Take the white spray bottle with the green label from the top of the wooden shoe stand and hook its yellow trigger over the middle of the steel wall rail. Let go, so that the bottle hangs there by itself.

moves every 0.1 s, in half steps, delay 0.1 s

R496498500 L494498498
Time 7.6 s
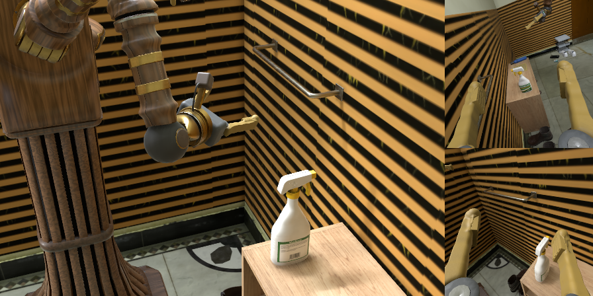C530 R499606474549513586577539450100e446533455 L472592633530511405405507470100e393537677

R496500498
R501506503497500501500
R511516509495500502500
R522530516490502502500e523520508
R535546526486502503500e525524507
R545560532481504505500e530530506
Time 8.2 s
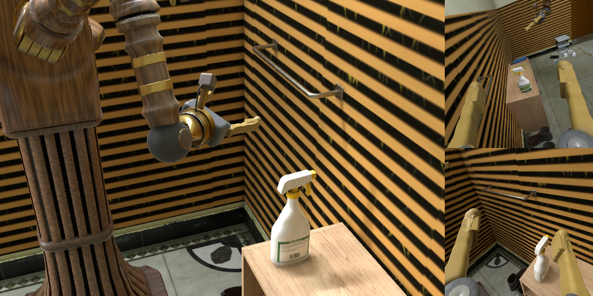C530 R502609476549516586577539449100e448535455 L472592634530511405405507470100e393537677

R554572541476506505500e535532510
R563582546471508507500e538538512
R569590551468510508500e542542514
R572594555466510509500e544546514
R574596556463512510500e547550518
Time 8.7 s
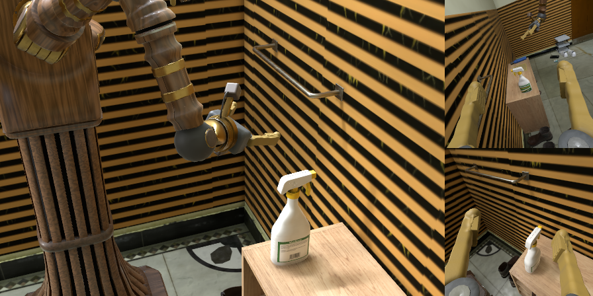C530 R514625485551532580573532440100e452540456 L472592634530511405405507470100e393537677

R575596558460516511500e545554517
R572592557460518513500e544554519
R568586555461520514500e544558519
R559578549461522516500e543558521
R549570543462522518500e543558523
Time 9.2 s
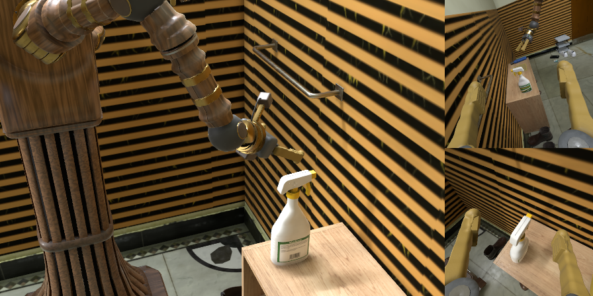C530 R530644497555555563565520426100e457549455 L472592634530511405405507470100e393536677

R536562537462524523500e540556524
R522552535466522524500e539556525
R511544531467522527500e536556524
R505532519469522526500e536552528
R497524512471522527500e537542535
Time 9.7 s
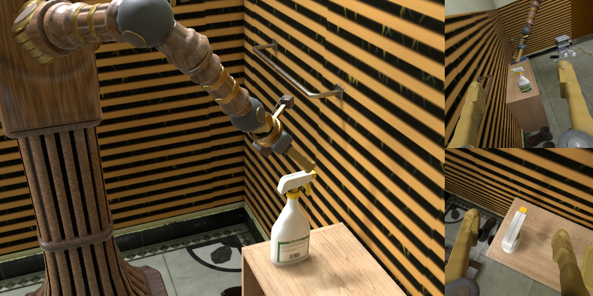C530 R538655504552576540551510414100e460560454 L472592634530511405405507470100e393537677

R485514511473520528500e536536537
R478506506476520527500e531536530
R477500499480518526500e526536526
R476498494484514523500e526536526
R477496492486512522500e522530525
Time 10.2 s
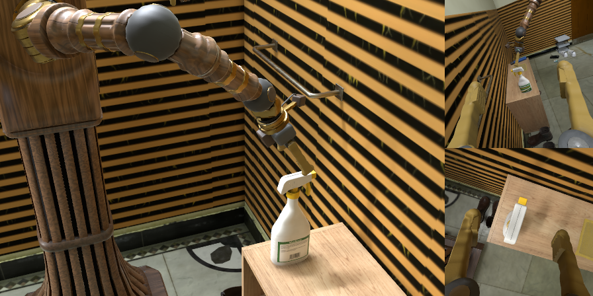C530 R537658505541589519538503407100e462565455 L472592634530511405405507470100e393537677

R479494493488508519500e522530525
R481494494491506516500e523524527
R485494494493504510500e521518526
R489494495
hold
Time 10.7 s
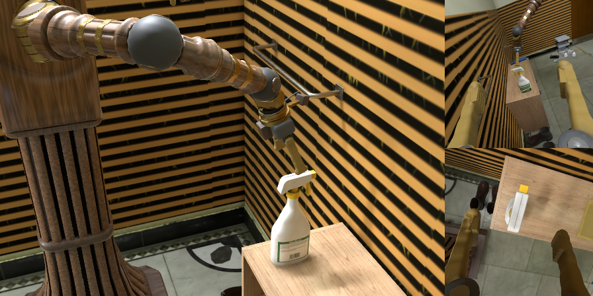C530 R534658504531594511533500406100e462568454 L472592634530511405405507470100e393536677

hold
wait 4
R493496497
hold
hold
hold
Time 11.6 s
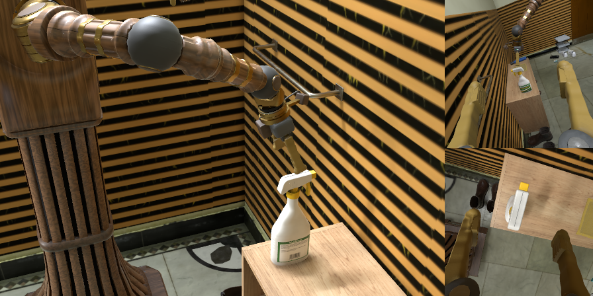C530 R534657504531595511533500405100e462567454 L472592634530511405405507470100e393537677

R494500498500500500460
R496514498500500500460
R498532499500500500460
R500550500498500499476
R502562501
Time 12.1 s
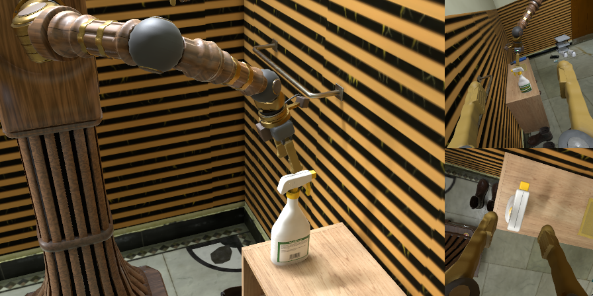C530 R534661504531595511533500405055e463569456 L472592634530511405405507470100e393536677

R504566502
R504566502
R502556501500502500500
R500544500
R498526499
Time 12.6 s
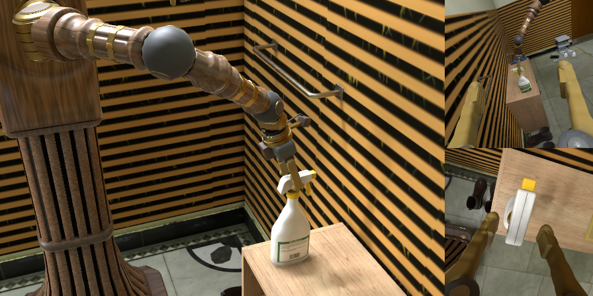C530 R536674505530595510532500405055e467575461 L472592634530511405405507470100e393536677

hold
hold
R493498497498500499460
R492498499498500499460
R492496499500500500460
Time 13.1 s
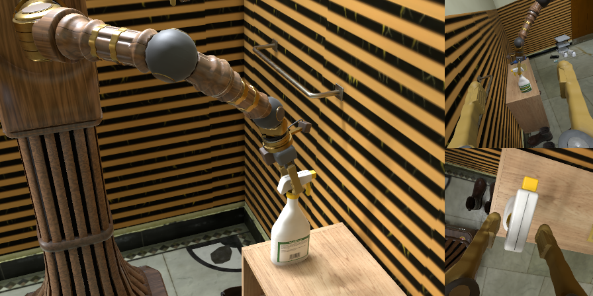C530 R536676505530595510532500405035e468576462 L472592634530511405405507470100e393536677

R494496499500500500465
R494496498
hold
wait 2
R494474498
R494448499
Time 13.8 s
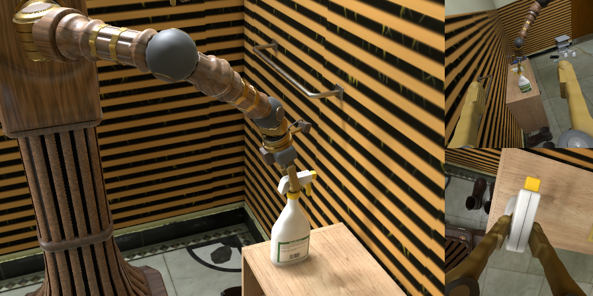C530 R536676505530595510532500405023e468575462 L472592634530511405405506470100e393537677

R494408504
R493382517
R487368540502500496500
R484372563
R479388591
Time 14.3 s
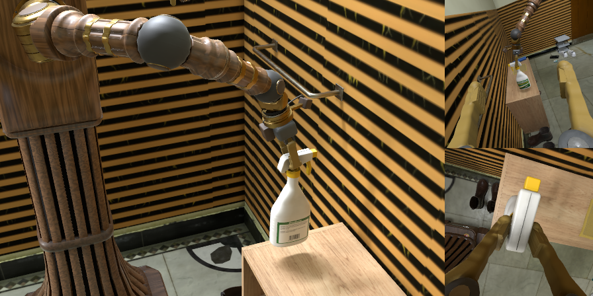C530 R535656510530595510532500405023e465566459 L472592633530511405405506470100e393537677

R474406611
R473422625
R472430632
R472434632
R470434631
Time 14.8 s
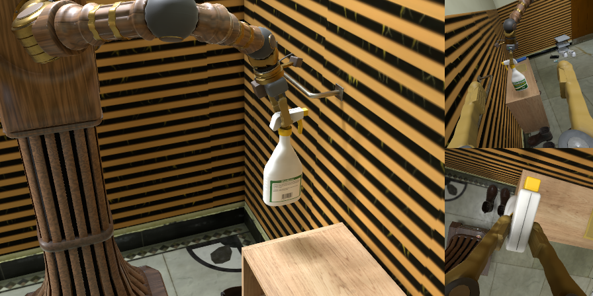C530 R531641533530595510532500405023e469557471 L472592634530511405405506470100e393536677

R470436631
R470436631
R470436633
R470436631
R470436631
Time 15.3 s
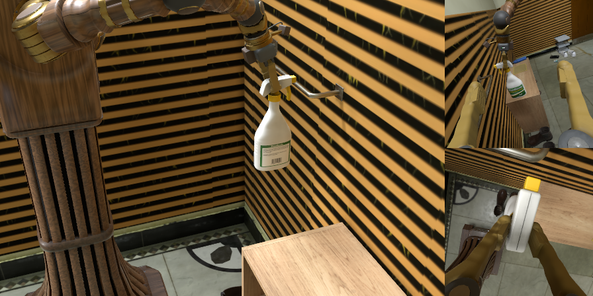C530 R526630560530595510532499405023e473549490 L472592634530511405405506470100e393536677

R470436631
R470436631
R470436631
R471440625
R472444612
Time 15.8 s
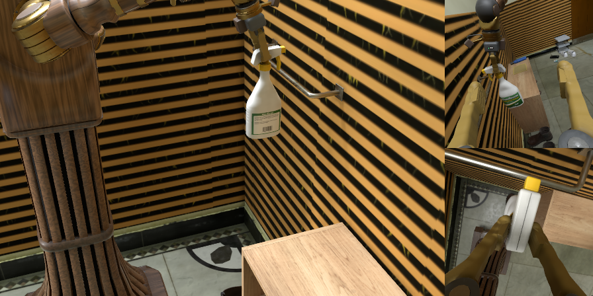C530 R522619586530595509532499405023e472546511 L472592634530511405405506470100e393536677

R475454589
R481464566
R486476538
hold
R492490503501498498500
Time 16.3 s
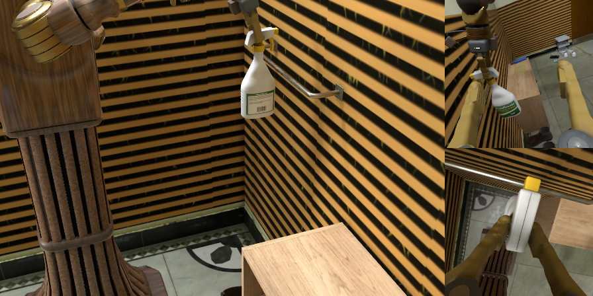C530 R519613599530595510532500405023e470545523 L472592634530511405405506470100e393536677

hold
hold
hold
R504508506
R515526515
R527544524
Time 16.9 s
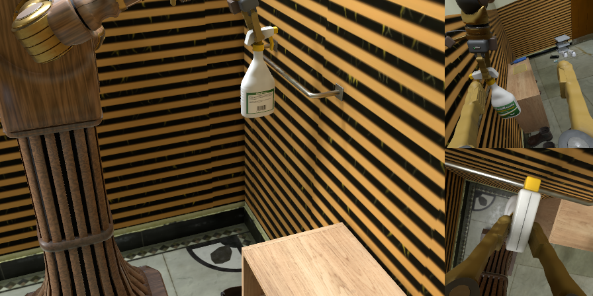C530 R520614600531595510533500406023e470547525 L472592634530511405405507470100e393536677

R533552529
R532552527
R527548523501502498500
R520544515
R511540509
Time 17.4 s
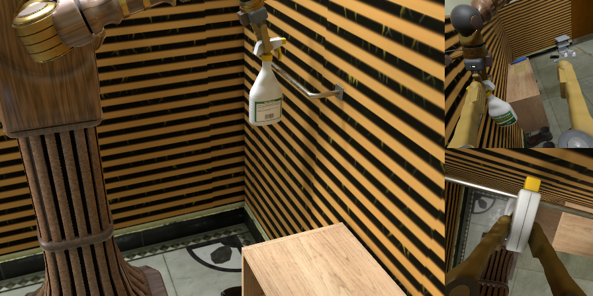C530 R527625606530595510532500405023e470558534 L472592634530511405405506470100e393536677

R504536502
R496532498
R493530495502500496500
R493526495501500492500
R493522495502500490500
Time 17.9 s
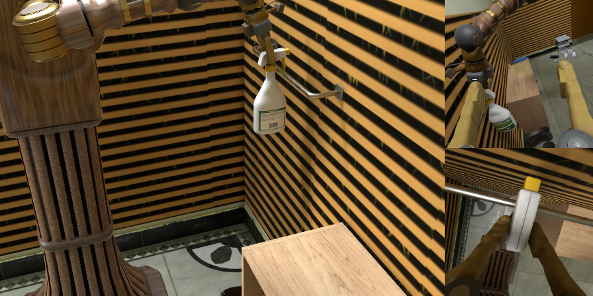C530 R529634607531594511532500405023e470563536 L472592634530511405405506470100e393536677

R491514496503500488500
R492510494504500486500
R491508496505500487500
R493508495504500486500
R491510496504500486500
